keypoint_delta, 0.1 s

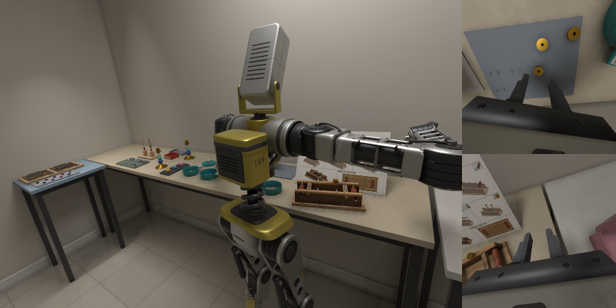R 650 374 812, 45 70 55, 78 0 -63, 29. L 220 517 1418, 1 100 1, -57 0 82, 41. Base. Camera 592, -3 31 95, 99 11 0

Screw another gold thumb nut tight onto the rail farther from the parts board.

R500500500 L500526498499499499499500499 B500500500
